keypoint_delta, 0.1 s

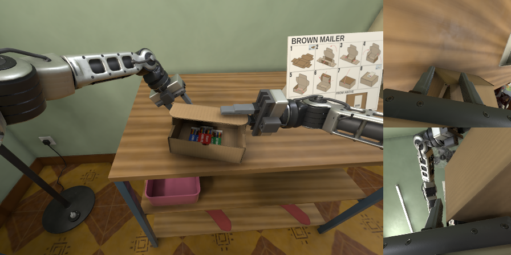R 80 240 311, -100 2 0, 2 99 12, 20. L -26 350 481, 53 85 8, 85 -53 0, 52. Base. Head 0 42. Camera 410, 0 67 74, 100 0 0

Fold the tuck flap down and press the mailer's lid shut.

R496503504501490494500499493 L503499498498499497507496498 B500500500
